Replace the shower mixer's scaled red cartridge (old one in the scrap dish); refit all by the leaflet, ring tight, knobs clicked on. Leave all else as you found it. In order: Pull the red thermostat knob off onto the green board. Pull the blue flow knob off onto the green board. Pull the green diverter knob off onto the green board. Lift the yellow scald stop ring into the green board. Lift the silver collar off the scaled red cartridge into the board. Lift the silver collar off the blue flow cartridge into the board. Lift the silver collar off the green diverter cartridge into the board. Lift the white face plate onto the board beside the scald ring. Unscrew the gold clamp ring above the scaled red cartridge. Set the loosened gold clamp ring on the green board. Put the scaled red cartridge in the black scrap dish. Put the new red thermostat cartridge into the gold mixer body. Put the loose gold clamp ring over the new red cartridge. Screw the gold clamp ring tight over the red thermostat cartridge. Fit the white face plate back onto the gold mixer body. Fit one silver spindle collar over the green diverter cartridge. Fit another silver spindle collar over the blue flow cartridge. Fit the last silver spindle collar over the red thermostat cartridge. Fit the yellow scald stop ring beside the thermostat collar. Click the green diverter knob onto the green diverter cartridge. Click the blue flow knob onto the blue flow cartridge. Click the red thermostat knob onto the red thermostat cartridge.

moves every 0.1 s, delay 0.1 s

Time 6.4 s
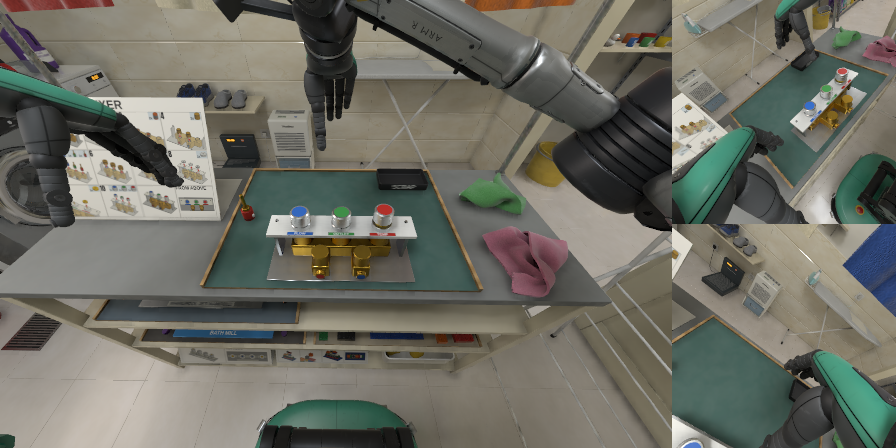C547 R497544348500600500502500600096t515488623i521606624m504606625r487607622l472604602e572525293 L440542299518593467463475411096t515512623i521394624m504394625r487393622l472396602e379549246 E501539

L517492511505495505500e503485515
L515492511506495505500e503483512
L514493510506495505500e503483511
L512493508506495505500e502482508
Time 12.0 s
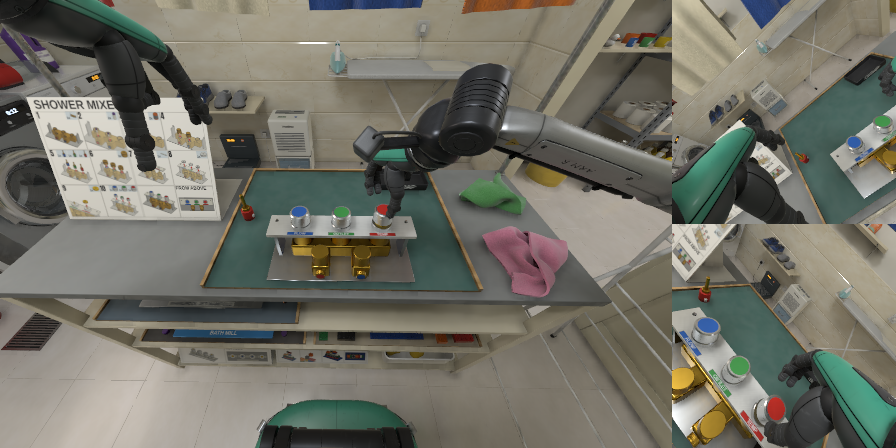C547 R525570327500600500470500595053t515513624i524581625m506582625r490540566l478539560e610540272 L453531313500600499493499400096t515512623i524395624m506394625r490460566l479461560e384525258 E501539

R506520499t500505500i500495500m500495500
R503520499t500505500i500495500m500495500
R500513500t500504500i500495500m500495500
Rt500504500i500495500m500495500
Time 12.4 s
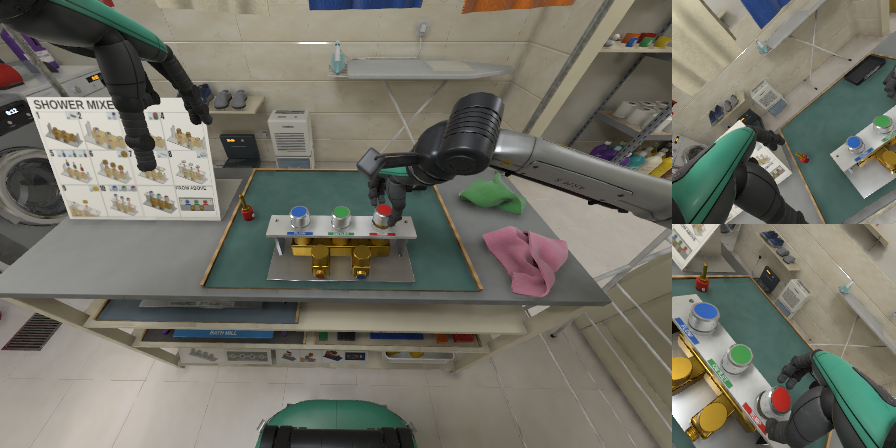C547 R527577327501600499472501596045t515517624i524577625m506577625r490540566l478539560e611543270 L453531313500600499493499400096t515512623i524395624m506394625r490460566l479461560e384525259 E501539

Rt500504500i500495500m500495500
Rt500504500i500495500m500495500
Rt500504500i500495500m500495500
Rt500499500i500495500m500495500
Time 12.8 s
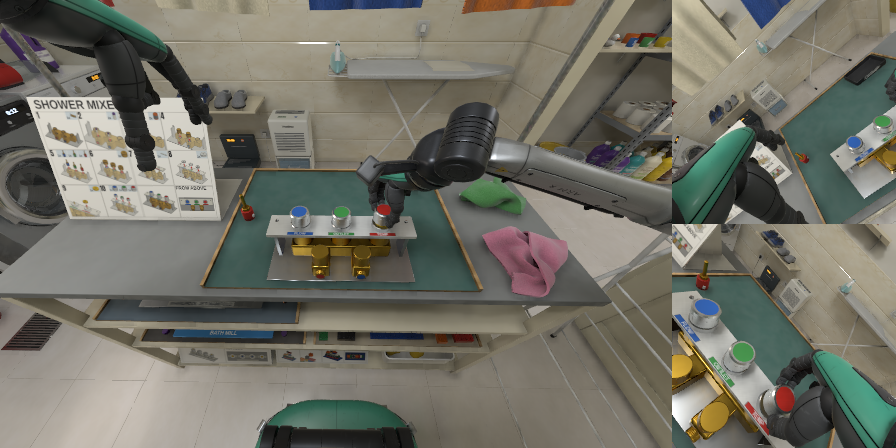C547 R527578327501600499472501596035t515521625i524571625m506571625r490540566l478539560e611543270 L453531313500600500493499400096t515512623i524395624m506394625r490460566l479461560e384525259 E501539

R500498500t500501500i500499500m500499500 L503503501t500495501i500508501m500505500
R500496500t501513498i499495499m500495498r500501498l500500499 L509510504501502500500t500490501i500514501m500511500
R500491499t502527493i498489497m500489496r500500497l501500497 L516520508501504500500t500489501i500514501m500512500
R501485500t503535488i498484495m499484493 L523529511500505500500t500487500i500511500m500512500
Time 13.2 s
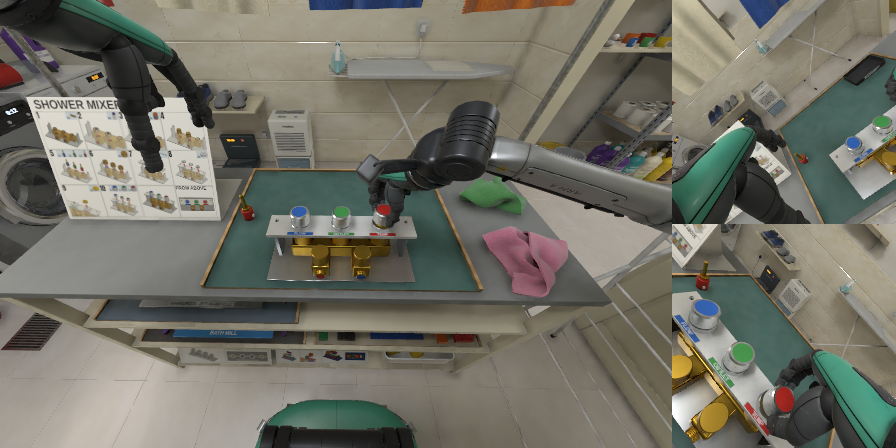C547 R527578327501600499472501596033t515521625i524569626m506569626r490540566l478539560e611543270 L455532314500600500492500400092t515507624i524403626m506399625r490460566l479461560e384526259 E501539

R502481504501501500500t502532488i498483495r500500497l501501497 L528535513500506500500t500488500i500511500m500512500
R507486510500502500500t503533487i498481494m499481492r500500497l501501497 L531540515500507499500t500488500i500504500m500512500
R513496519500504500500 L532542516501508499500t500494500i500504500m500505500
R519509528500505500500r500500497l500500498 L532543516501508500500t500499500i500500499e512514516
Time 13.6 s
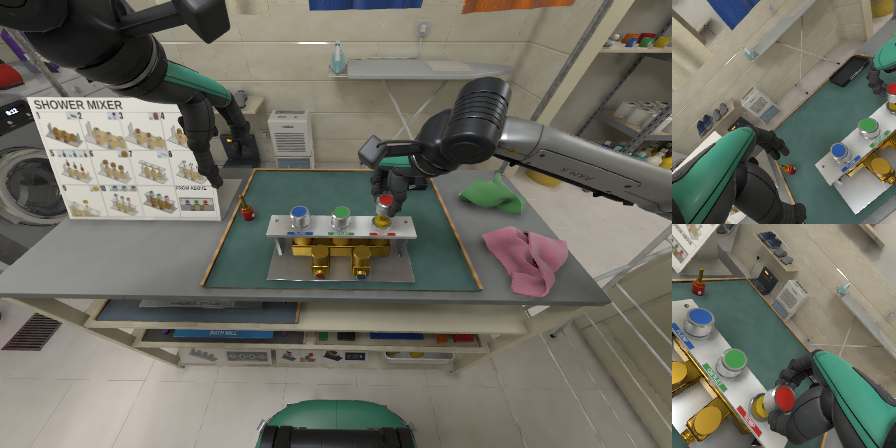C547 R528572329501600500473500596029t516525624i524568625m505569625r490540562l479540556e611541271 L465546319500600500484500401062t515492624i524416626m506414625r490460566l479461560e388531265 E501539

R522522534500506500500l500500498 L531542515501508500500t500492500i500506500m500503500r500500499l500500499
R523530535500506500500 L528540514500507500500t500499500i500501500m500502500r499500500l500500499
R523535535500506500500t502533488m500482493r500501497l500501498 L523536512500506499500t500494500i500504500m500503500r500500499
R522537534501506500500 L517529509501505499500t500502500i500499500m500501500r500500501l500500501
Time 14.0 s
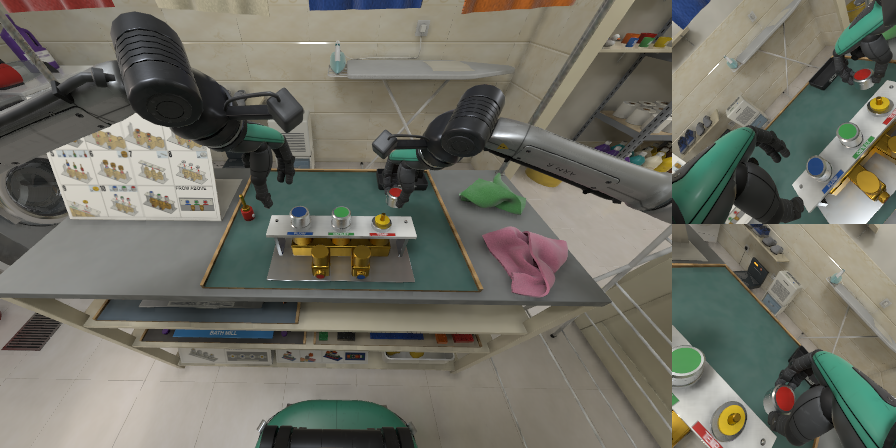C547 R536579341501600499481501598028t516525624i524568625m505568625r490540559l479540553e611543270 L477563325499600500473500404052t515486624i524420625m506418625r490460566l479461559e393537272 E501539

R521537531501507500500 L510520505
R519535528501506500500t503533488r500501499l500501499 L504510501
R515532523501505500500 L501502500
R510527516501504500500 L500499500500501500500
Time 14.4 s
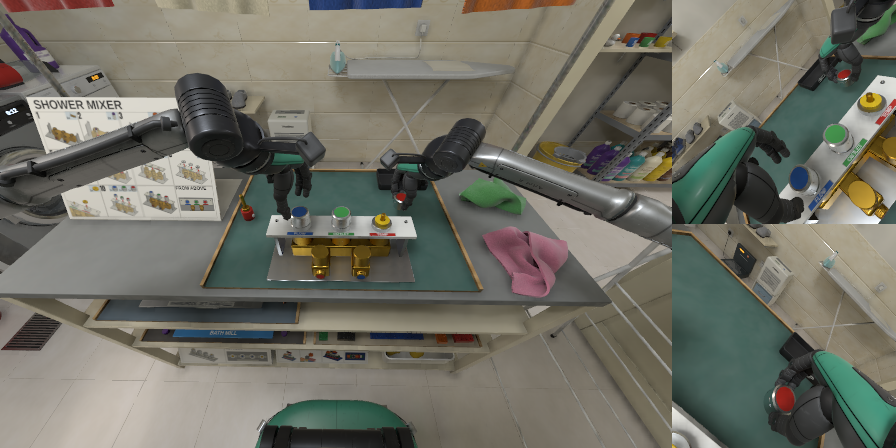C547 R545594354501600499489501599028t515524624i524568625m506569625r490541557l478541552e609548271 L482571328500600500469500405054t515487624i524419625m506419625r490460566l479461560e396541274 E501539

R506519510501503500500r499501499 L499499500
hold
R501502501
hold
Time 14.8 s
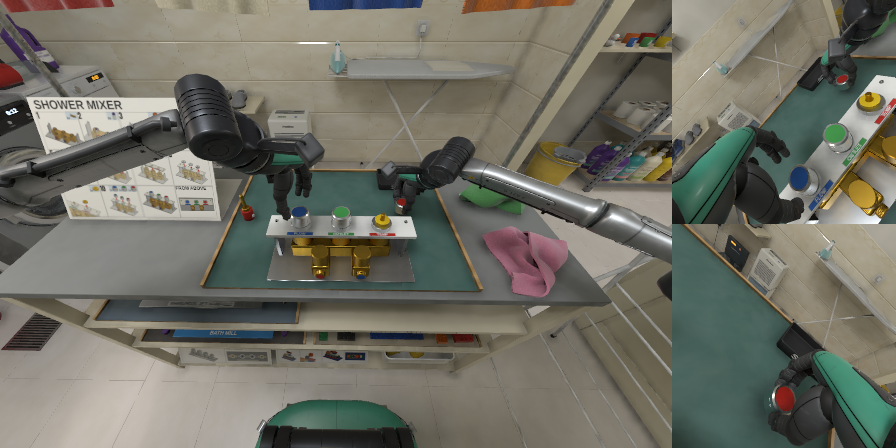C547 R548602359501600499493501600028t515524624i524568625m506568625r490542556l478542551e608551272 L482571328500600500468500405054t515488624i524419625m506419625r490460567l479461560e395541274 E501539

hold
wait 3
R499499500
hold
hold
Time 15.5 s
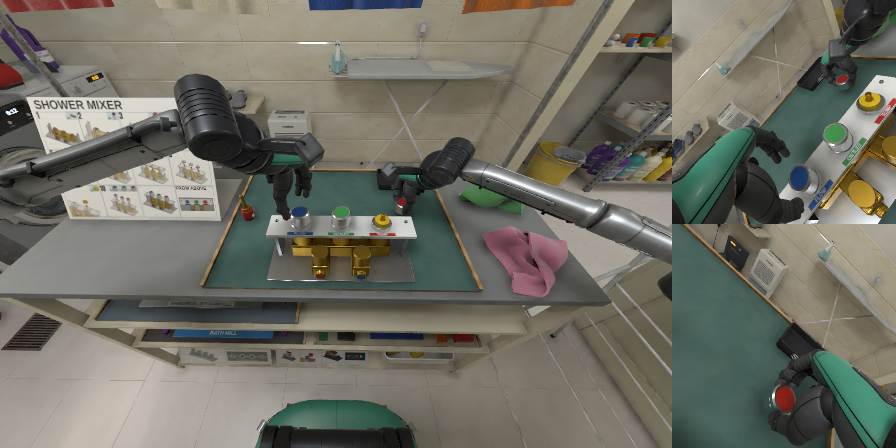C547 R548602359501600500493500600028t515524624i524568625m506568625r490542556l478542551e608551272 L482571328500600500468500405054t515488624i524419625m506419625r490460567l479461560e395541274 E501539

hold
R500503499 L504507498500499500500
R499507499t503526492i498486496m500486495r500501500 L507515496t500497500i500503500m500503500
R499510499500500501500t501509498i499495499m500495498 L506521496t500495500i500505500m500505500
R499509500t500499500i500501500m500501500r500499500 L502519498t500495500i500505500m500505500
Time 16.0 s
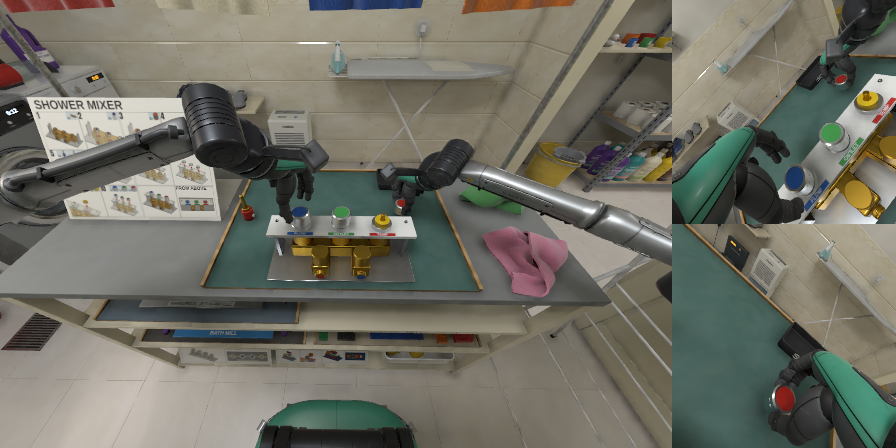C547 R548603359501600500493500600028t515524624i524568625m506569625r490542556l478542551e608551272 L483573328500600500469500405054t515488624i524419625m506419625r490460567l479461560e396542274 E501539

R500506500t500499500r500499500 L500513500t500495500i500505500m500505500
Rt500499500i500502500m500502500 Lt500496500i500505500m500505500
R500501499t500499500i500503500m500503500 Lt500496500i500505500m500505500
Rt500495500i500506500m500506500r500500501l500499501 Lt500496500i500505500m500505500
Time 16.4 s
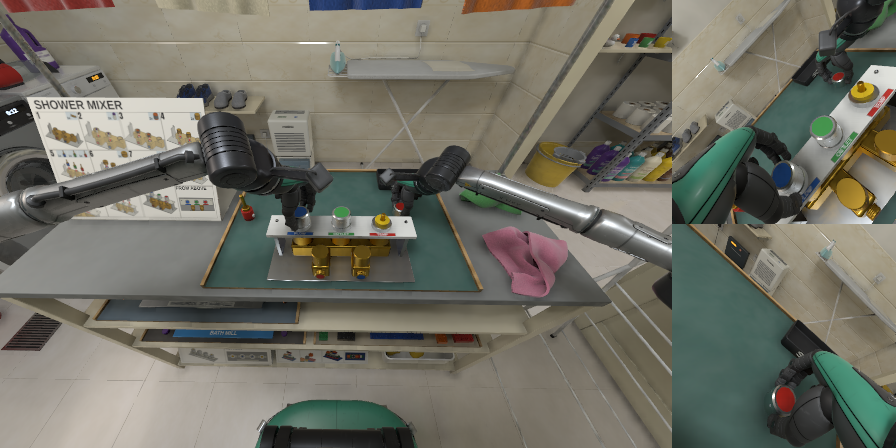C547 R547605359500600500493500600033t515521624i525569625m506570626r490542556l478542551e607552272 L484580327500600500469500405041t515481624i524426625m506426625r490460567l479461560e396544274 E501539

Rt500490500i500510500m500510500r500498503l500500503 Lt500496500i500505500m500505500
Ri499509500r500499506l501498505 Lt500496500i500505500m500505500
Rt500495500r500499504l500499503 Lt500501500i500505500m501500500
Rr500500503l501498504 Lt500493498i499504499m500504498r500500499l500500499
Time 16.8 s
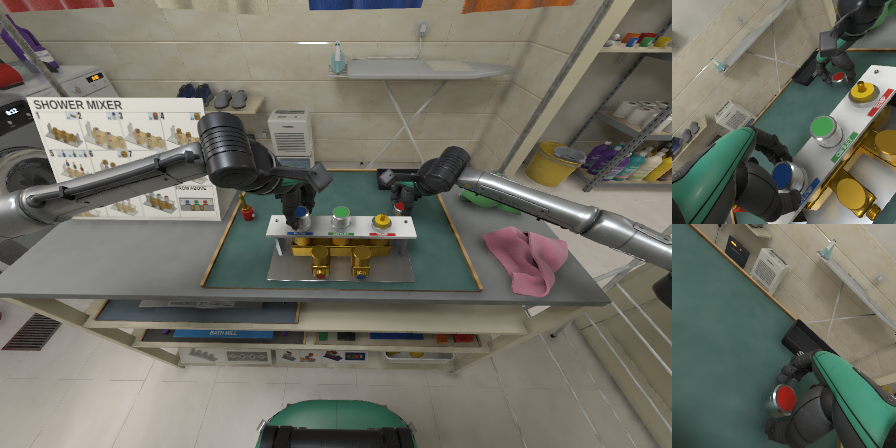C547 R547606358500600500493500600051t515513624i524579626m506580626r490540559l478541554e607552271 L484580327500600500469500405033t515478625i524431626m506430626r490460567l479461560e396544274 E501539

Rr500500502 L499498499t501480495i499509497m500510496r500500497l500500497
Rl501499503 L499495499t502474493i498511497m499513496l501500497
R500497500r500500502 L499489499t502476494i498511497m500512496r500500497
R500493500r500500502 L500482500t501475492i498514496m500514495r500500497l501499497e501490503
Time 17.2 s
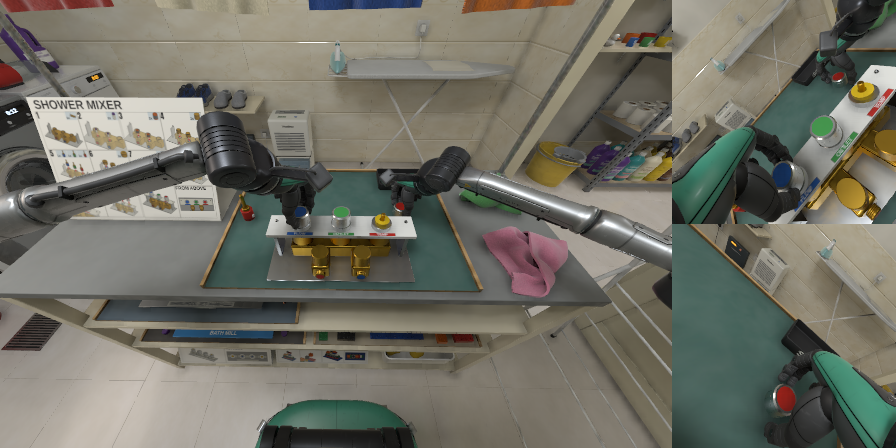C547 R547606358500600500493500600054t515512624i524581625m506581626r490540563l479539558e607552271 L484580327500600500469500405030t516476624i524432625m506431625r490460564l479461558e396544274 E501539

R500487499r500500502l500500501 L494482501500499500500t501477493i498512496m500513495
R500482499r500500502 L485485503500498500500t501478493m499512495r500500497
R497477498500499500500 L473490506500496500500i498511497r500500497l500500498
R492474495500497500500 L462497508500494500500l500500498
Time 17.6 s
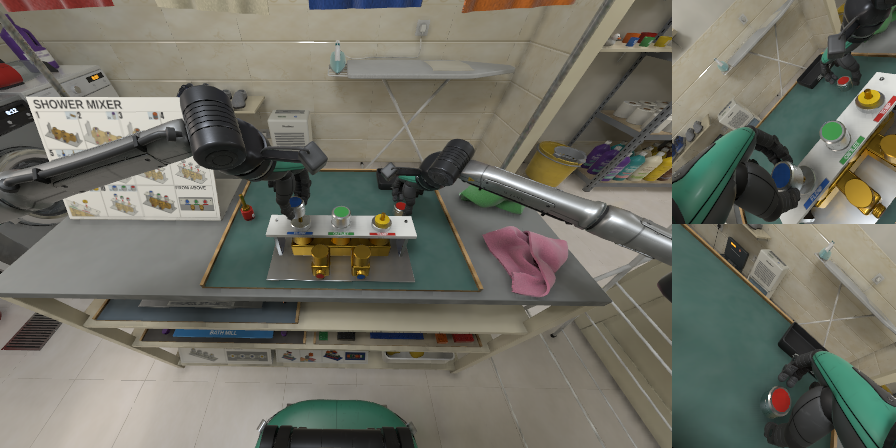C547 R547601358500600500493500600054t515512624i524581625m506581626r490540565l478539559e608551271 L481573327500600500470500405029t515476624i523433625m506431625r490460561l479460555e395541273 E501539

R484472488500494500500 L456508509500493500500r500499497l500500498
R476469482500492500500 L456520509500493500500
R470470477500491500500 L462532508500492500500i499511497l500499498
R466471474500491500500 L470541506500492501500t502476493i499512497m500512496r500499499
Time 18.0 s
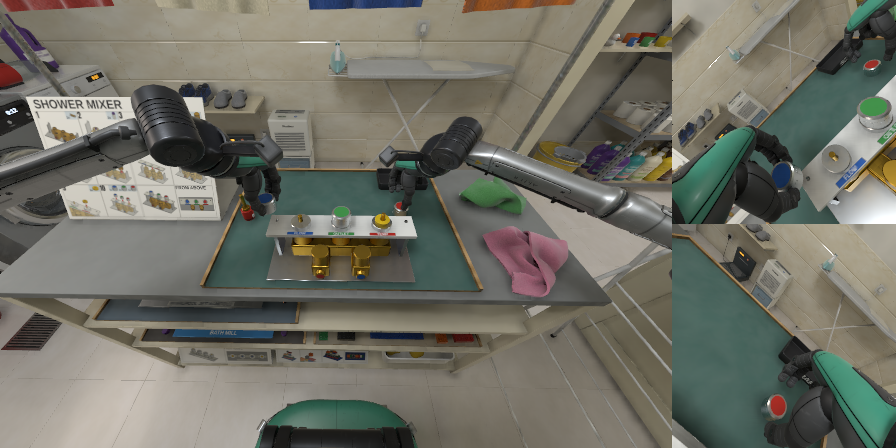C547 R543592355500600500488500599054t515512624i524581625m506581626r490540566l478539560e608547272 L468574331500600501478501403029t515476624i523433625m505432625r490460558l479460553e387541263 E501539

R464474472500490500500 L480544504500493501500
R462476472500490500500 L488544503500494500500r499499499l500499499e497507493
R462479472499491500500 L494538501500495500500t502473491i498513496m500514495r499499499e500507497
R461480471499491500500 L497529500500495500500t502470489i498515495m500516494
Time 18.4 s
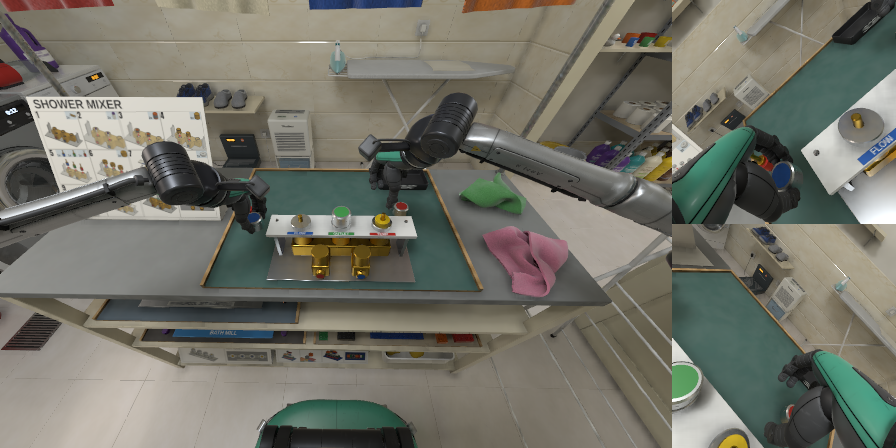C547 R530581345500600501475499597054t515512624i524581625m506581626r490540566l478539560e606545275 L457590333500600500488500401029t515476624i524433625m505431625r490458557l478459551e384544258 E501539

R463483471499491500500 L499518500t503468489i498516495r500499499
R465486473500491500500 L499508500t501476493i498511497m500512496r500499499
R470491477500493500500 Lt501478494
R477497482500494500500 L500499499
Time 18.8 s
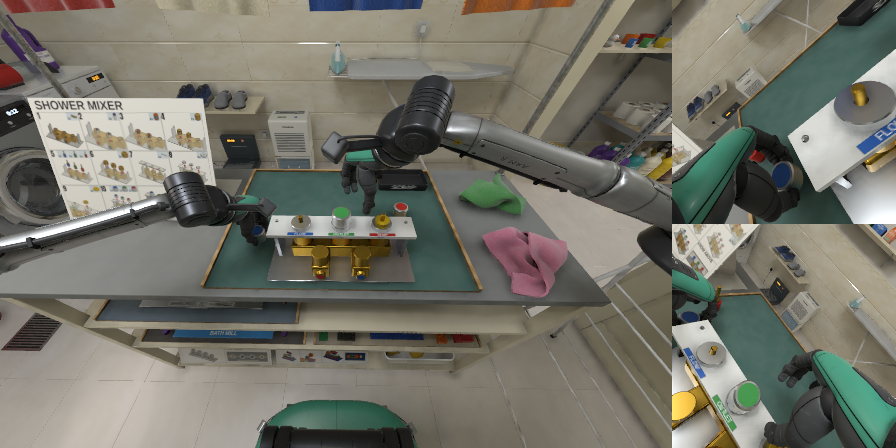C547 R514574334500600500463500593054t515512624i524581625m506581626r490540566l478539560e600543280 L455601334500600500493500400029t515476624i524433625m506431625r490457556l478458551e384547258 E501539

R485501489
R494501495
hold
hold
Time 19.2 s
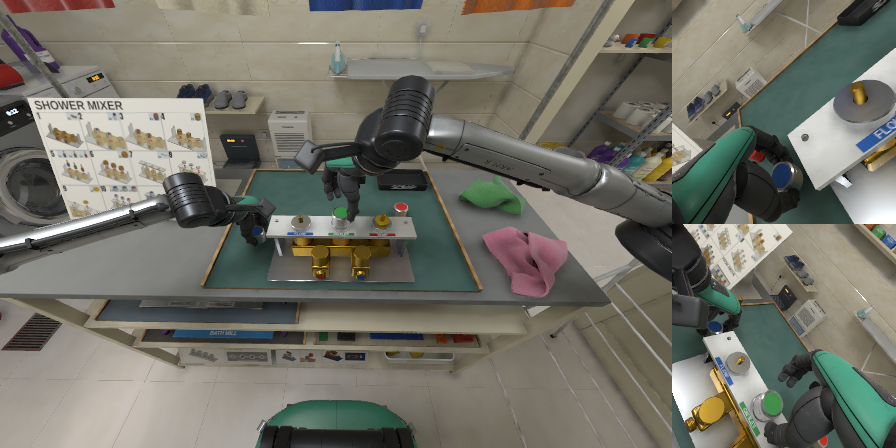C547 R506572327500600500457500590054t515512624i524581625m506581626r490540566l478539560e597543282 L455601333500600500493500400029t515476624i523433625m506431625r490457555l478458551e384547257 E501539

hold
R500507500 L501504500
R500515500t500503500i500497500m500497500 L501508501t502483496i499508498m500509497
R500519500499499500500t500505500i500495500m500495500 L501511500t501494499i500503499m500503499
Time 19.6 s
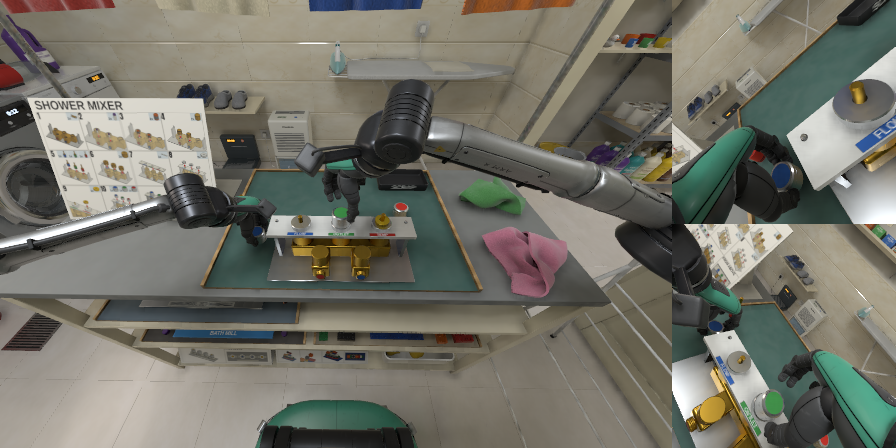C547 R506574327500600500457500590054t515512624i524581625m506581626r490540566l478539560e597543282 L456603334500600500493500400029t515476624i523433625m506431625r490457555l478458551e384547258 E501539

R500517500i500495500m500495500 L501509500t500501500i500499500m500499500
R501511500t500505500i500495500m500495500 L501506500t500501500
Rt500504500i500495500m500495500 Lt500501500i500498500m500498500
Rt500504500i500495500m500495500 Lt500502500i500497500m500497500
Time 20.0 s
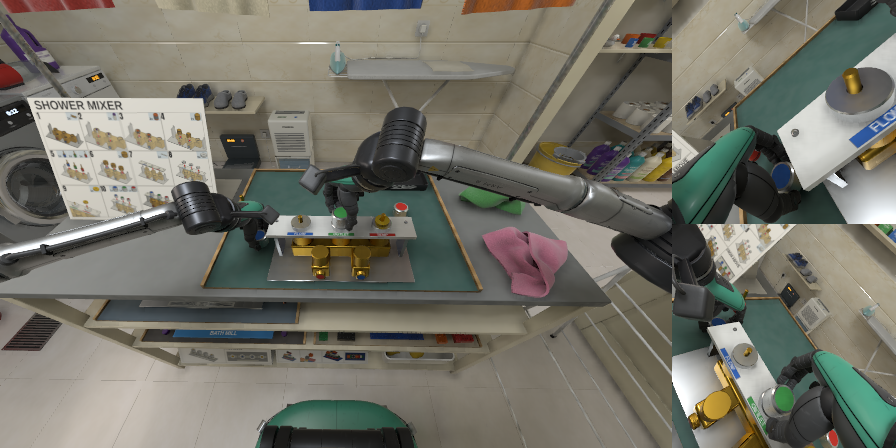C547 R506580327500600499456500590042t515518624i524575626m506575626r490540566l478539560e598546281 L456606334500600500493500400033t515479624i524432625m506430625r490457555l478458551e385549258 E501539

Rt500504500i500495500m501495500 Lt500505500i500493500m500494500r500501501l500501501
Rt500504500i500495500m501495500 Lt500510500i500489500m500490500r500501502
Rt500505500i500494500m500495500 Lt500508500i500490500r500501505l500501504
Rt500501500i500499500m500499500 Lr500501504l501503505
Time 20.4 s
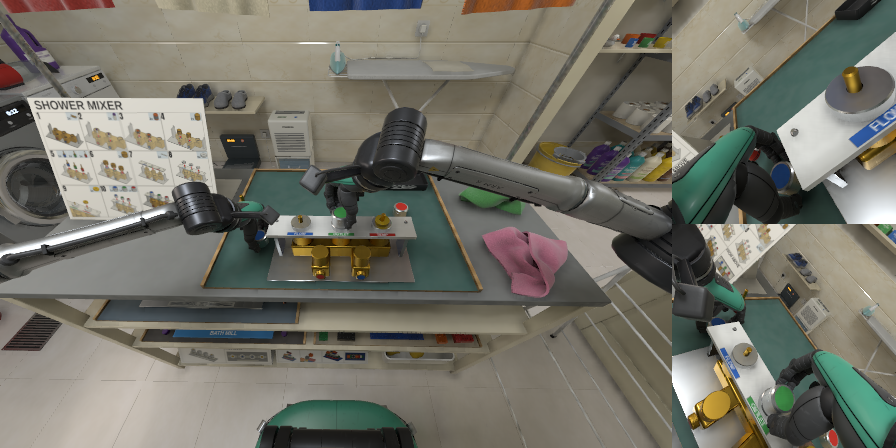C547 R506580327500600499456500590033t515521625i524570626m507569626r490540566l478539560e598546281 L456606334500600500493500400048t515485624i524423625m506422626r490458557l478459551e385549258 E501539

R500500499t501514497i499493498m499494497r500500498l500501499 Lt500501500r500501507l501502506
R500499499t502526492i498487496m499488495r500500497l501500497 Ll501500503
R500497499t504534487i498482494m499484493 Lr500501505l500499503
R500492500r500500497l501501497 L500498500r500500502l501500502
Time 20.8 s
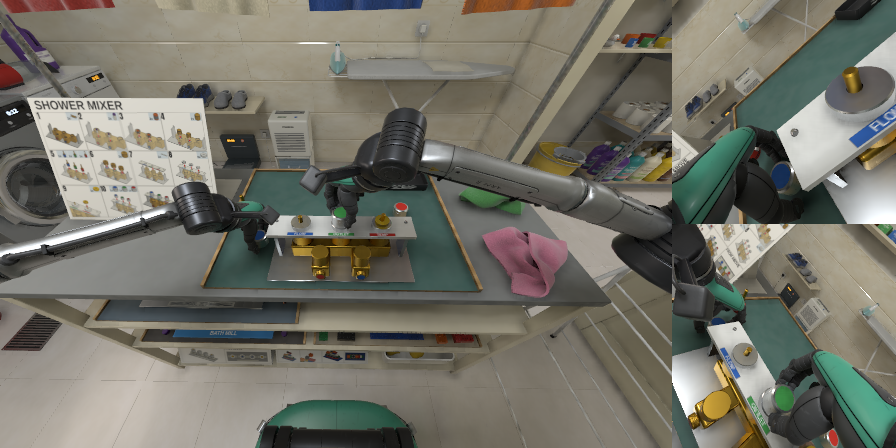C547 R506580327500600499456501590029t514524624i524569625m506568625r490540564l479539558e598546281 L456606334500600500493500400054t515488624i524419625m506419625r490459564l478461557e385549258 E501539

R500486500t504533488i498481494m500483493r500500497l501501497 L500495500l500500502
R501481499500501500500i497481494 L500491499
R507479499500503500500r500500497l500500498 L500485499
R517478500500506499500 L500478500500501500500t500496500i500503500m500504500
